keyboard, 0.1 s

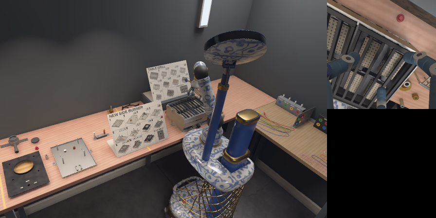R 329 1042 1725, -7 100 -5, 85 8 52, 81, tips 0 -48 147, 42 24 147, -42 24 147. Base. Camera 1202, 5 57 82, 100 -8 0

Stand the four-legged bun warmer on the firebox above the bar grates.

> d10 f2 w20 x1
